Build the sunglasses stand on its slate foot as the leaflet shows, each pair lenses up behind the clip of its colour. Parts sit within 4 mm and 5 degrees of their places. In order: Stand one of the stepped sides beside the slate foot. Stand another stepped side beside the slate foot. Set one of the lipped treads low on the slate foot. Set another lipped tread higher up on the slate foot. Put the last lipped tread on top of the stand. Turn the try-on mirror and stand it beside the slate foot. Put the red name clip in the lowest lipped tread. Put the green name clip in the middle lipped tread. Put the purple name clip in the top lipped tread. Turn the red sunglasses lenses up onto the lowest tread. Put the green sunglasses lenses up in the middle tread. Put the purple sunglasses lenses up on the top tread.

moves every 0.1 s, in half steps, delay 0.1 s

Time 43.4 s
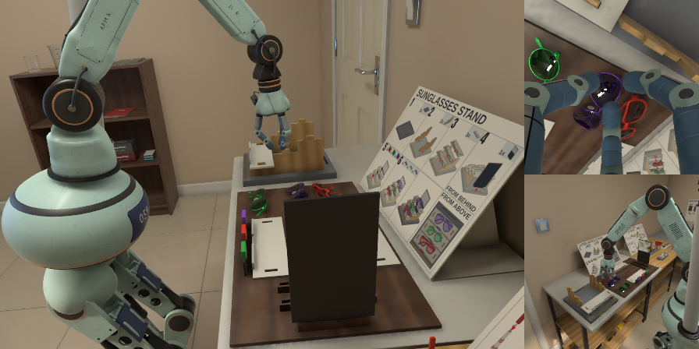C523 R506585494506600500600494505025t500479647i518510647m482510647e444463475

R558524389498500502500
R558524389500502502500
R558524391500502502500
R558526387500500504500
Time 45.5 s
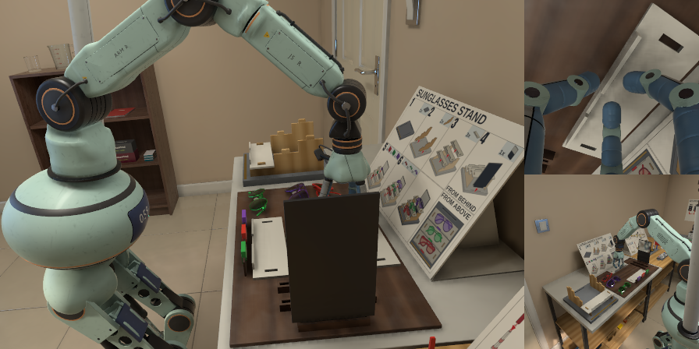C523 R538607432500600500600500504025t500479647i518510647m482510647e470493448

R500514500
R500504500
hold
hold
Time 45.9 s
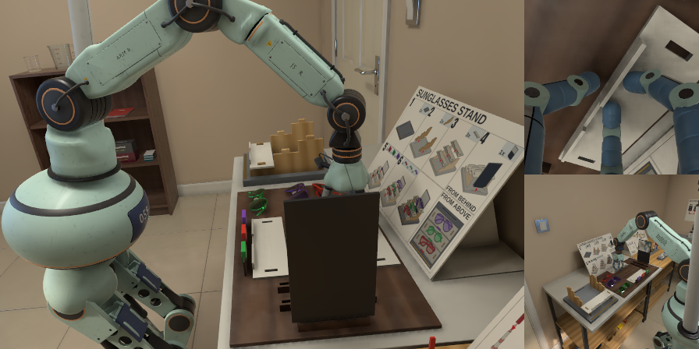C523 R538610433500600500600500504025t500479647i518510647m482510647e470494448

Rt500505500i495497500m505497500
hold
Rt500505500i495497500m505497500
Rt500505500i495497499m505497499
Rt500505500i495497499m505497499
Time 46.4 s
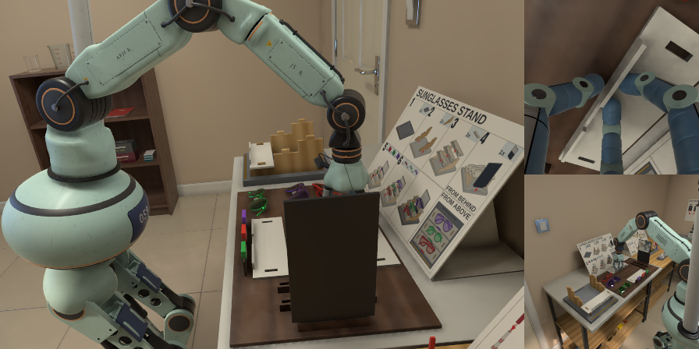C523 R538610433500600500600500504014t500485647i513507647m487508647e470494448

Rt500505500i495497500m505497500
Rt500505500i496498500m504497500
Rt500500499i501500500m505497500
Rt500499499i501500499m506496499
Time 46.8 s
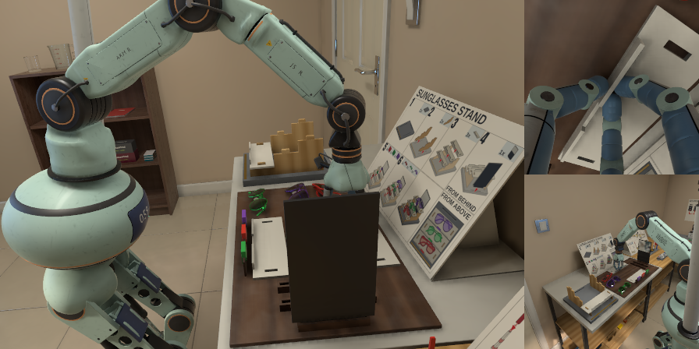C523 R538610433500600500600500504006t500489648i509506647m491506647e470494448

Rt500513493i484490490m515491490
Rt500525485i471483477m527484476
Rt500533477i464479465m534479463
R500496500t500531478
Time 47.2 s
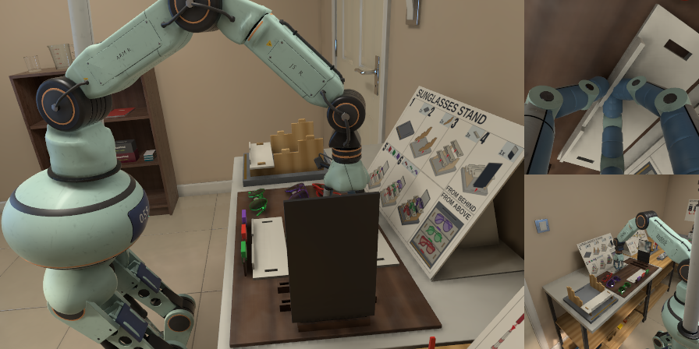C523 R538610433500600500600500504000t500490646i506504645m495504646e470494448

R500486500m533480465
R500472500
R500452500
R498438502
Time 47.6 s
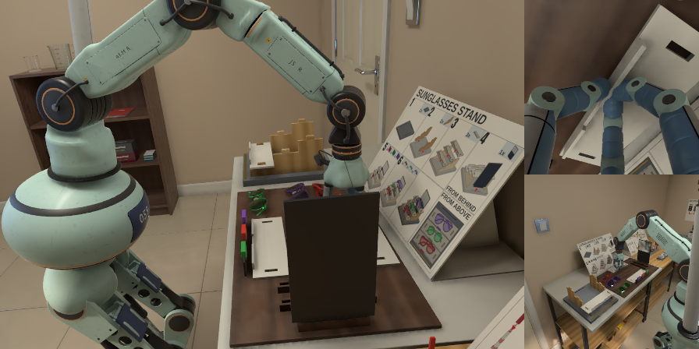C523 R538607433500600500600500504000t500491646i505504645m496504646e469492448

R490440517
R478450536498498500500
R462458560
R447462583
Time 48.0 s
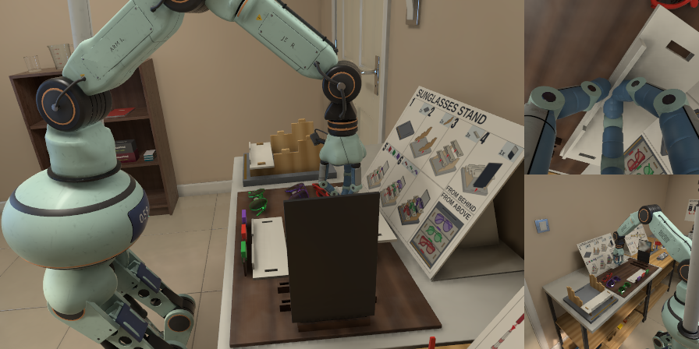C523 R535595436501600500600499505000t500491646i505504645m496504646e464483451

R440464594
R435462600
R435460602498502500500
R435462600
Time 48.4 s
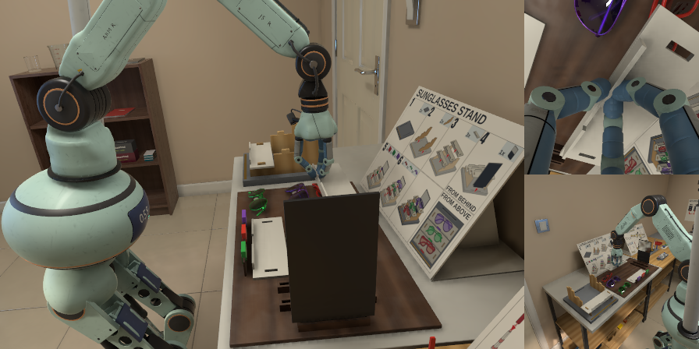C523 R523587456501600499600499505000t500491646i505504645m496504646e454470461

R435460602500500500500
R437462600
R439464602500500500500
R441468604
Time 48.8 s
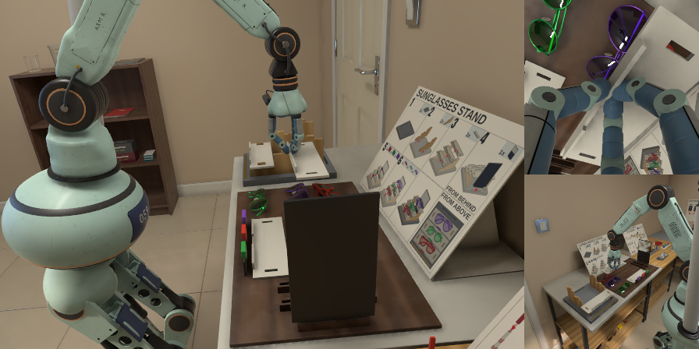C523 R507578480502600498600498504000t500491646i505504645m496504646e439458471

R448476611500500500500
R458486614
R469498619500500500500
R479508622
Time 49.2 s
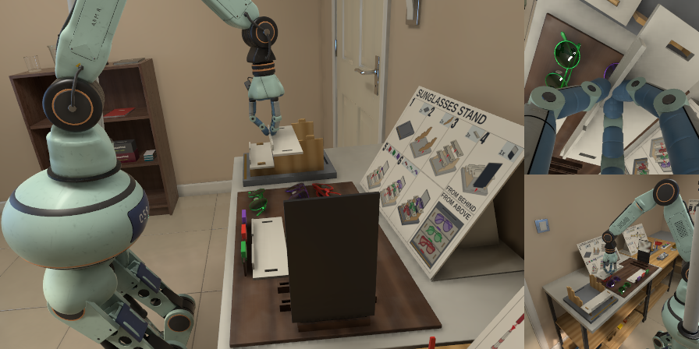C523 R497573504503600497600497504000t500491646i505504645m496504646e433456479

R491522622500500500500
R503532621
R513538608500500500500
R516538596
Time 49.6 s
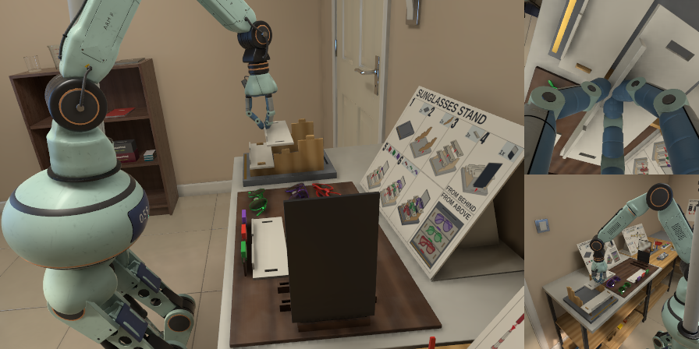C523 R495578530503600496600497504000t500491646i505504645m496504646e439464492

R513530568
R508518543500500498500
R504508519
hold
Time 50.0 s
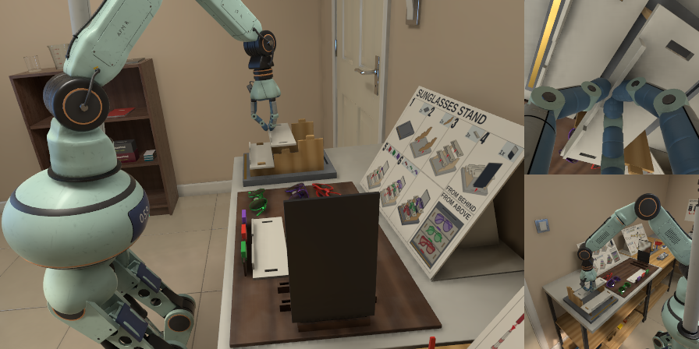C523 R497584542504600495600497504000t500491646i505504645m496504646e443469499

hold
hold
R506506499502502500500
R512510499
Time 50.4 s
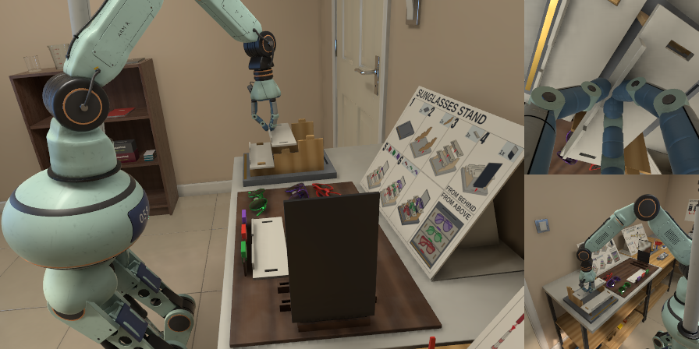C523 R497584543504600495600496504000t500491646i505504645m496504646e443469499

R510512499500502500500
R506512501
R502512500
R500512500
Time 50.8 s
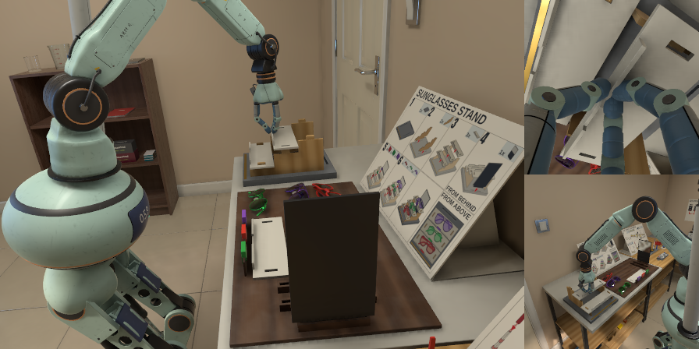C523 R499587543504600496600496503000t500491646i505504645m496504646e445472500

R500514500
R500514500
R502514500i467480467
R502512500
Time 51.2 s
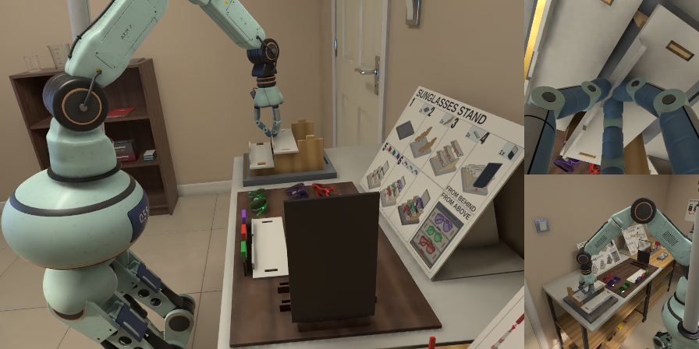C523 R499590543504600496600496503000t500491646i505504645m496504646e446473501

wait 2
R500504500t500523485i473484477m526483476
Rt500508496i490494494m510494494
Rt500499500i501500500m499500500
Rt500497500i503501500m498501500
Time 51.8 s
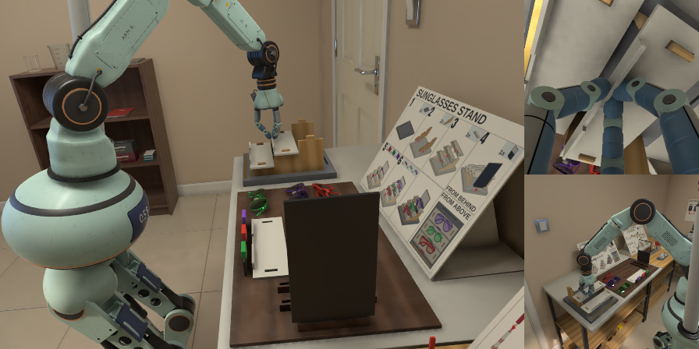C523 R499591543504600496600496503002t500490646i506505646m495505646e446473501

Rt500495500i504502500m496502500
Rt500483500i514507501m484508500
Rt500471499i524513501m470516499
Rt500467500i539521500m456523497
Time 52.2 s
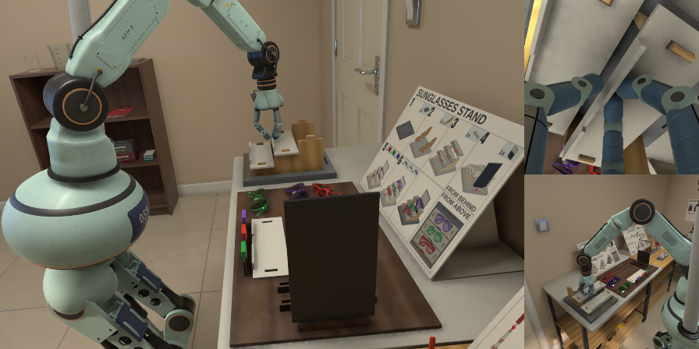C523 R499591543504600496600496503019t500479646i512508645m487509646e446473501

Rt500463500i551528496m456524496
Rt500475501i549527493m474514500
Rt500486500i539522491m490506501
Ri523513493m500500502
